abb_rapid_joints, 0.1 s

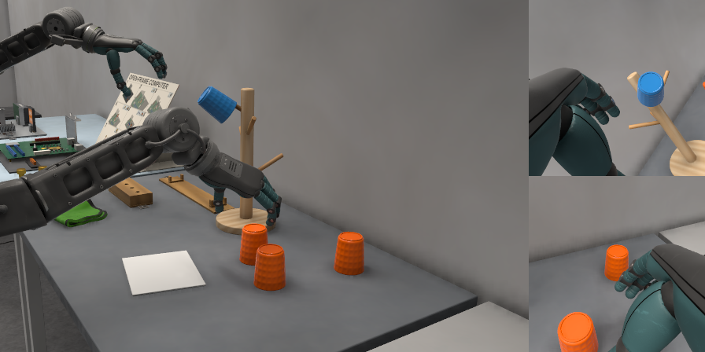R joints -6 16 -2 115 2 -64 63, 529 -283 928, 34 37 -87, 73 -68 0, 82, tips 15 -2 125, 21 95 125, 4 96 126, -12 95 122. L joints 18 48 -26 131 44 -49 13, 502 116 1121, 37 -30 -88, -68 56 -47, 76, tips 15 -1 124, 21 -92 125, 4 -92 126, -12 -92 122. Torso joints 452. Base. Camera 7 -1094 1262, 55 79 -27, 82 -57 2
T_ROB_R: MoveAbsJ [-6.3,16.2,-1.9,115.3,2.4,-63.5,63.2], vmax, fine, tool0;
T_ROB_R: g_MoveTo 82.3;
T_ROB_R: Set_thumb [14.7,-2.1,124.5];
T_ROB_R: Set_index [20.8,95.0,125.5];
T_ROB_R: Set_middle [3.7,95.6,125.7];
T_ROB_R: Set_ring [-12.3,95.4,121.7];
T_ROB_L: MoveAbsJ [18.4,48.0,-25.8,130.6,44.2,-49.1,12.9], vmax, fine, tool0;
T_ROB_L: g_MoveTo 75.9;
T_ROB_L: Set_thumb [15.0,-1.3,124.1];
T_ROB_L: Set_index [21.2,-92.3,125.3];
T_ROB_L: Set_middle [4.0,-92.2,125.6];
T_ROB_L: Set_ring [-12.2,-92.3,121.8];
Set_torso [452.5];
Set_base [0.0,0.0,0.0];

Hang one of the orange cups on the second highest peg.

T_ROB_R: MoveAbsJ [-1.9,13.0,-5.3,108.5,-2.0,-60.8,64.4], vmax, fine, tool0;
T_ROB_R: Set_thumb [14.7,-2.0,124.5];
T_ROB_R: Set_index [20.9,95.7,125.6];
T_ROB_R: Set_middle [4.0,95.7,125.9];
T_ROB_R: Set_ring [-12.2,95.2,121.5];
T_ROB_L: Set_thumb [15.1,-0.7,124.0];
T_ROB_L: Set_index [21.0,-92.5,125.2];
T_ROB_L: Set_middle [4.4,-92.6,125.5];
T_ROB_L: Set_ring [-12.7,-92.2,121.6];
